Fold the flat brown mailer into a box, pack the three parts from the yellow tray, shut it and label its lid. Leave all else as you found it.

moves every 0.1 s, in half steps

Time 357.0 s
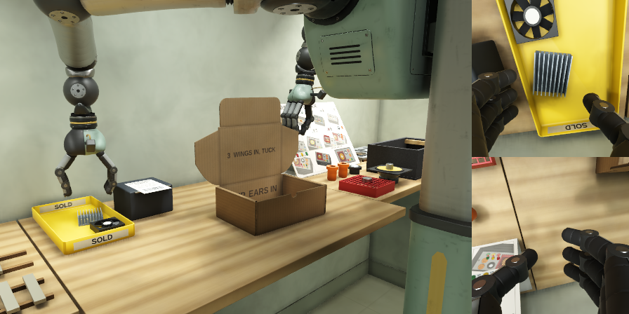C511 R548534544487599491421485440027t500476645i523521646m500521646r477522647e628440550 L409561461500600500411500455074t500547645i523455647m500455647r477455647e434462397

L501496499500508500500t500502500i500498500m500498500r500498500
L499492499500536500500t500504500i500496500m500496500r500496500
L496486496500566500500
L495486494500582500500i500498500
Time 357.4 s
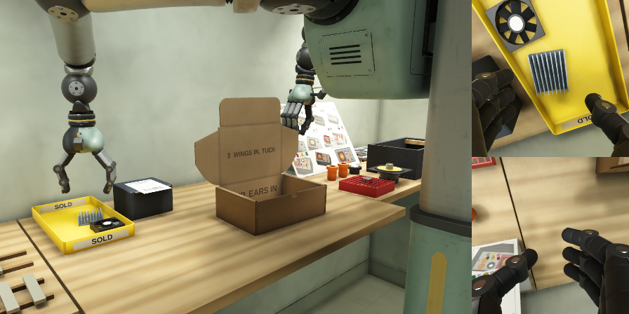C511 R548534544487599491421485440027t500476645i523521646m500521646r477522647e628440550 L408559461500600500401500487080t500549645i523452647m500452647r477452647e434461397

L495488494500586500500t500501500
L495492494500584500500e500482508
L495494494499586501500e499478511
L493498495499584501500
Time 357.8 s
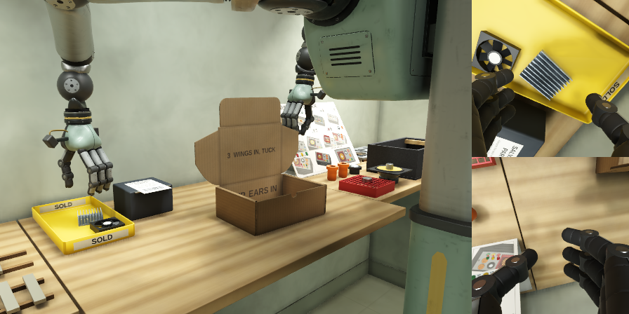C511 R548534544487599491421485440027t500476645i523521646m500521646r477522647e628440550 L406558460500600500413500549080t500550645i523452647m500452647r477452647e434457397

L492504494500584500500
L492510494500584500500
L492514494501578501500
L496508496501550501500
